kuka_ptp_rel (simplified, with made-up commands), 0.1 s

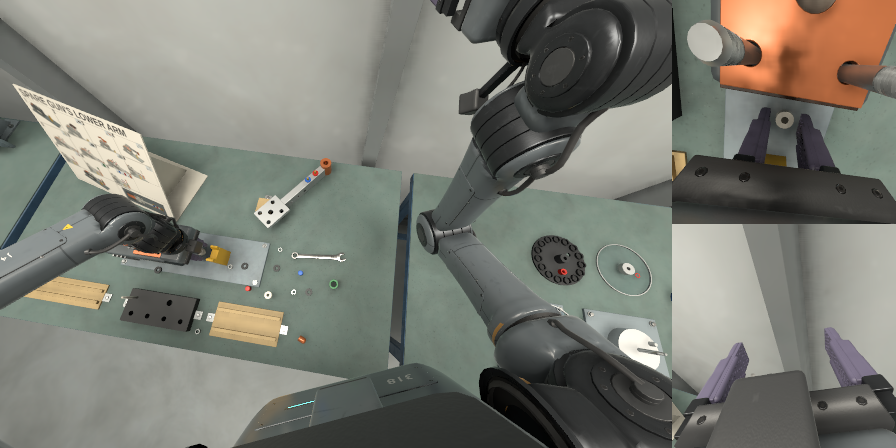R joints 45 5 -5 135 8 -98 -1, 538 -240 568, 99 0 -14, 0 -100 0, 94. L joints 96 58 -123 107 -65 -10 26, 431 371 43, 4 9 -99, 93 -36 0, 33. Torso joints 475. Base. Camera 211 -11 719, 30 -7 -95, -21 -98 0

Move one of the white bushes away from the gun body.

L: PTP_REL {A1 -0.22, A2 -0.05, A3 -0.03, A4 -0.18, A5 0.22, A6 -0.08, A7 -0.13}
